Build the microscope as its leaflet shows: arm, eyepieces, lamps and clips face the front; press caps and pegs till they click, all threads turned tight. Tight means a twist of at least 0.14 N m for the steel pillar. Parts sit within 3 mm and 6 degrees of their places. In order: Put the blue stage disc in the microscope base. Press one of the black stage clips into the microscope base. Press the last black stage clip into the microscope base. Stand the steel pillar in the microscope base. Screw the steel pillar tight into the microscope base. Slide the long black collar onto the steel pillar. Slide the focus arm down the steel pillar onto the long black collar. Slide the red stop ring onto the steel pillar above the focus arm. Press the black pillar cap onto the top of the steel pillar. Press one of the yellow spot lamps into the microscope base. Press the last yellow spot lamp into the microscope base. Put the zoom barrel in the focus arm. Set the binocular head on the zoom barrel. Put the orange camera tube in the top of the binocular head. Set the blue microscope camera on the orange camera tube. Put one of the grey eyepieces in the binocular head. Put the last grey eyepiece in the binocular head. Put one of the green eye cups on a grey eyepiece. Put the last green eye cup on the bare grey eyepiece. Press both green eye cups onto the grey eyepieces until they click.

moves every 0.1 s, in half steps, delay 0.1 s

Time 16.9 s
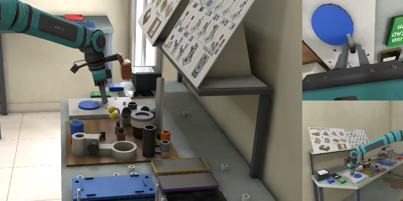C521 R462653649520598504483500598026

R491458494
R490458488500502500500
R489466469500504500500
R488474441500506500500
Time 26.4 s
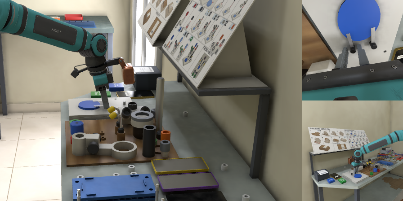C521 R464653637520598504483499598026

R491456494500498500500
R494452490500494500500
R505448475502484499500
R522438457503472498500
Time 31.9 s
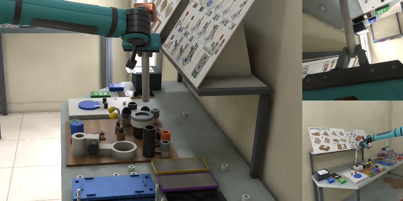C521 R497595612506556583400503506024

R467492519491450504500
R478498521494472502500
R484498520
R491500515
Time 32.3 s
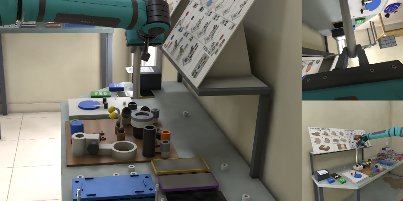C521 R490594615477561576404500471024

R494498509
hold
hold
R498496501
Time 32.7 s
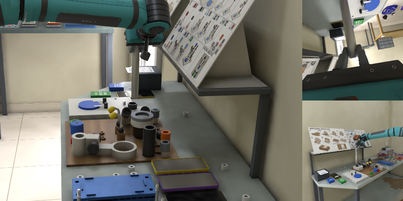C521 R490594618476561575405500469024

hold
hold
R489496519
R479498542501500502500
R463508572499502503500
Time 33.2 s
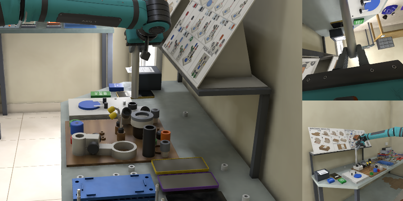C521 R489594618476561575405500469024

R452520592
R449534606
R454544610502500499500
R468550599
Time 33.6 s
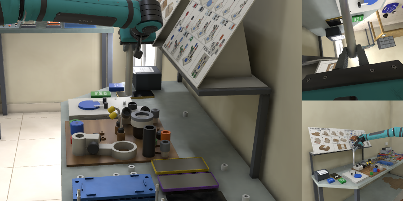C521 R483597632475562575405499470024

R482548583502498499500
R492542555
R497536533
R499526513
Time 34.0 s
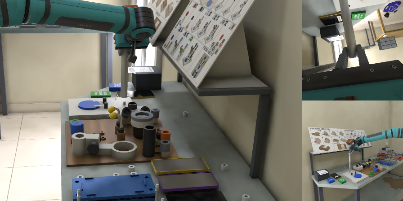C521 R479605646475561575405499469024

R498518504
R499514498
R499512498
R499514498
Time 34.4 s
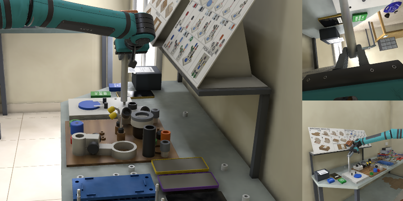C521 R479610648475561575405499469024

R500518500500502500500
R500518500498516501500
R501520502498532501500
R499520503497546499500
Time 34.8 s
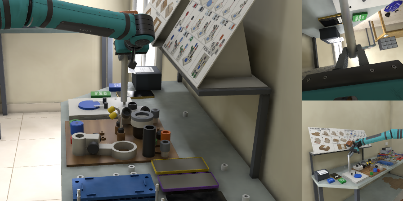C521 R479610648476560576404500471024

R499518503496550500500
R500518500497552502500
R500518500495552503500
R500518500495554503500
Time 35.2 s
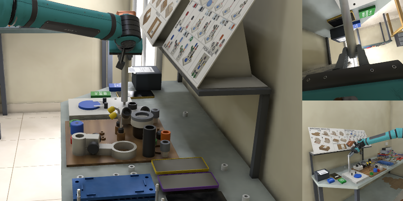C521 R480610648497559580400501496024

R500518500495554503500
R498518501495552503500
R498518501496550505500
R498516501498536504500
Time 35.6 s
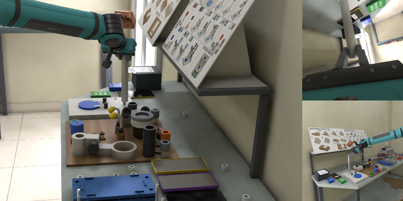C521 R480610648521559578403501526024

hold
hold
hold
hold
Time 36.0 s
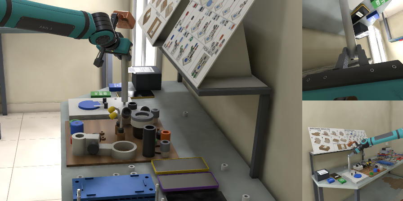C521 R480610648533559573409501540024

R497516502496488505500
R497514502496476505500
R498510504496466505500
R497508502498462504500
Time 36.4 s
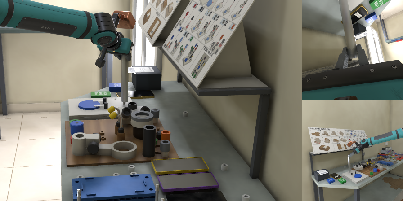C521 R480610648528560575406500534024

R497506502497462502500
R497504502497462502500
R497502502498462501500
R496490500500460500500
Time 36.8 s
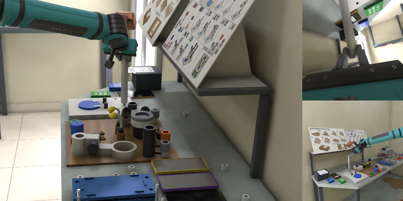C521 R480611649511562578401500514024

R495488496503460501500
R496488498501460502500
R498488497501462502500
R498488497500462500500
